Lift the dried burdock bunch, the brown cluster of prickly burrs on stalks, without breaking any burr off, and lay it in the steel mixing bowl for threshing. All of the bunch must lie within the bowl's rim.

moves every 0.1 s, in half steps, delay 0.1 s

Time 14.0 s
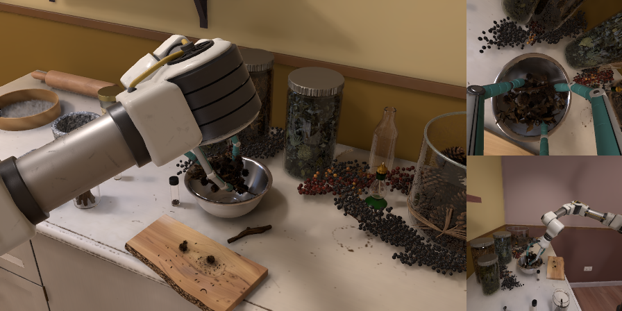C532 R500657486546583532584472452074t500450699i524514699m456526699e496564385

hold
hold
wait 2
Rt500501500m501499500
Rt500499500m501500500
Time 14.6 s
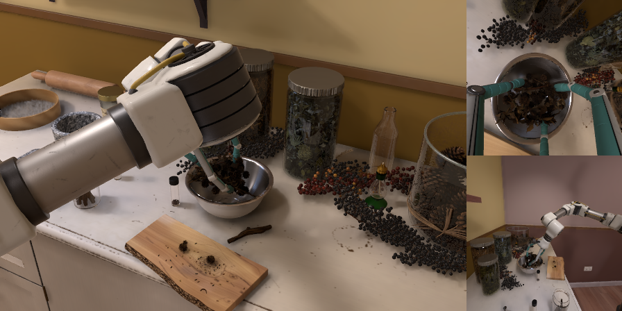C532 R500658486546583532584472452074t500450699i524514699m456526699e496564386

Ri501501500m499501500
Rt500498500i502501500m498501500
Rt500498500i503502500m497501500
Rt500497500i503502500m497502500
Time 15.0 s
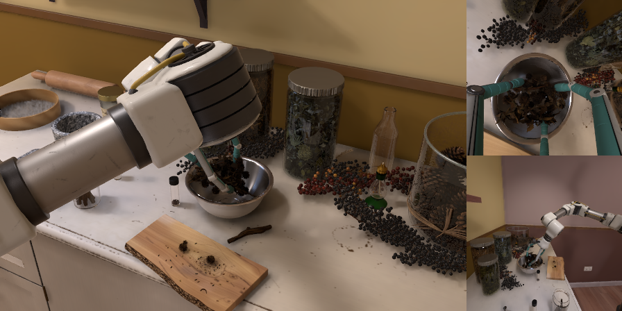C532 R500658486546583532584472452077t500448699i526515699m454527699e496564386

Rt500492500i511506500m493504500
Rt500487500i520511500m489506500
Rt500486500i526515500m488507500
Rt500492500i520511500m493504500
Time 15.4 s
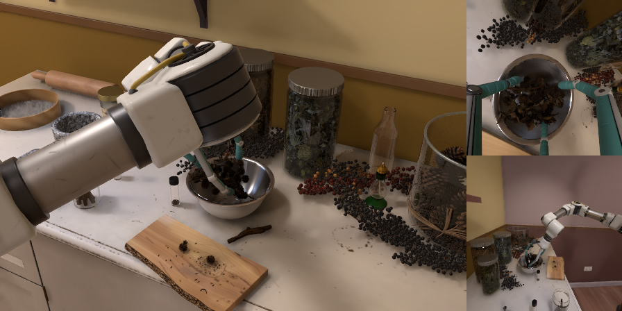C532 R500658486546583532584472452105t500436700i542524699m445532700e496564386

Rt500499500m498501500
Rt500503500m502499500
Rt500503500m503498500
hold
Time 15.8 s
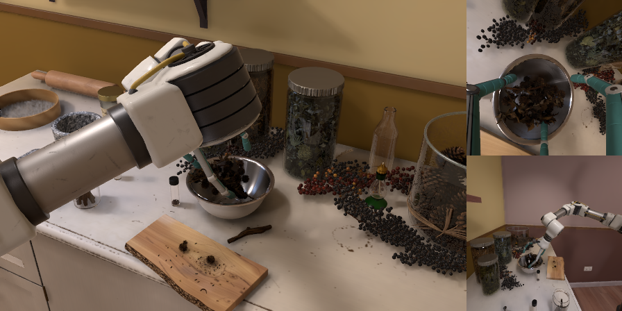C532 R500658486546583532584472452120t500434700i557532699m442534700e496564386

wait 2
R496494499
R493488496
R487478493
R480468490
R475454484
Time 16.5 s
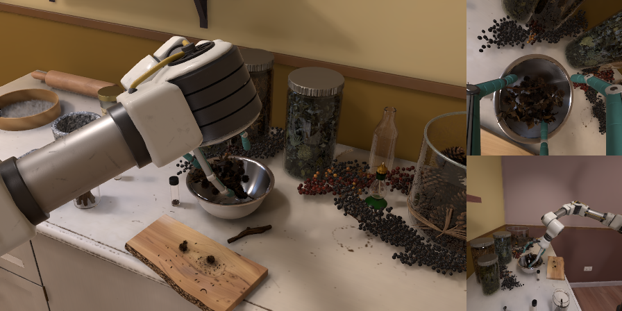C532 R500657486546583532584472452119t500434700i557532699m443533700e496564385

R467442481e494462482
R462428476
R455416470
R452404467
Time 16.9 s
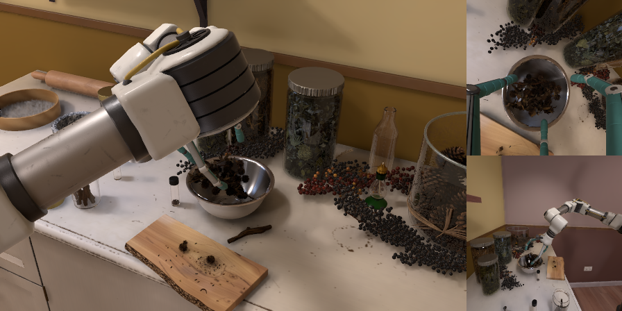C532 R496649483546583533584472453119t500434700i557532699m443533700e495559383

R450396467
R452402467
R457416472
R470438479
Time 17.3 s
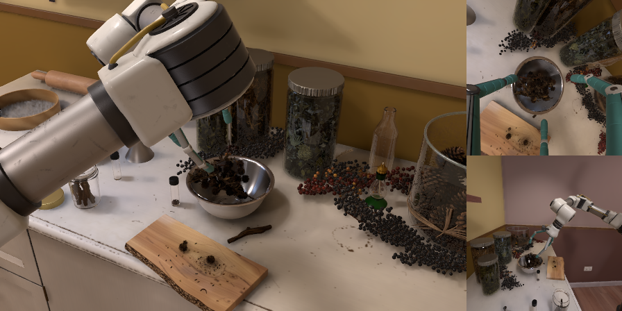C532 R489635478546583533584473452119t500434700i557532699m443533700e493550378

hold
hold
R494492499
hold
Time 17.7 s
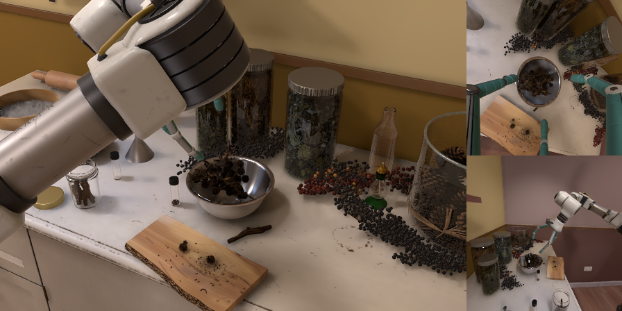C532 R485627476546583532584472452119t500434700i557532699m443533700e492547376

hold
hold
hold
hold
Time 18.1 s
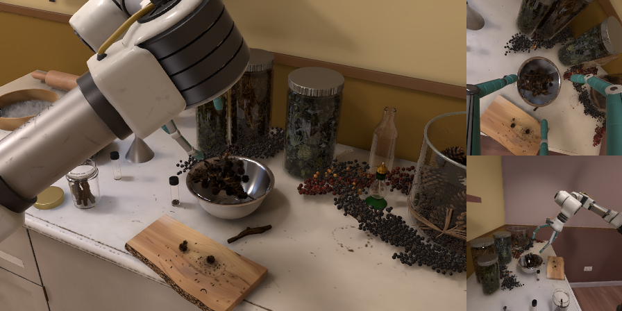C532 R485627476546583532584472452119t500434700i557532699m443533700e492547376

hold
hold
hold
hold
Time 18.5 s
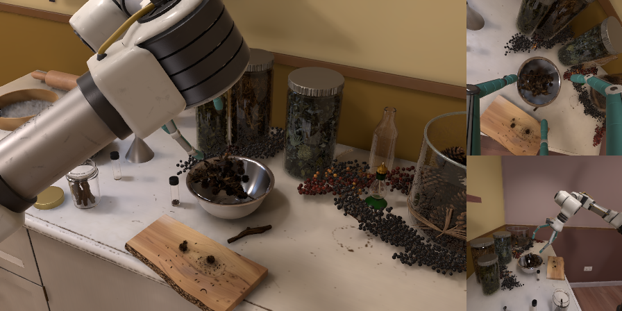C532 R485627476546583532584472452119t500434700i557532699m443533700e492547376

hold
hold
hold
hold
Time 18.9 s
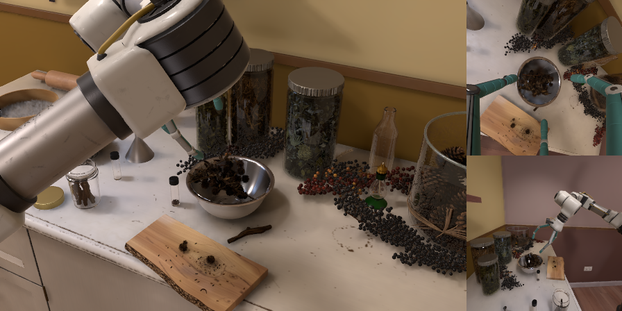C532 R485627476546583532584472452119t500434700i557532699m443533700e492547376

done
